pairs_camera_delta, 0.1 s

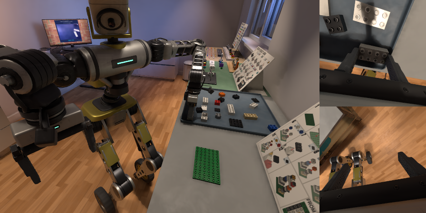R -213 122 366, -1 86 51, -70 36 -61, 110. L 170 32 870, -1 86 51, -26 49 -83, 63. Base. Camera 520, 1 -86 -51

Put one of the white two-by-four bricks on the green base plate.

L: position x=+0 y=-18 z=-11 grip=-12 | base forward=+0 left=+0 turn_left=+0.0
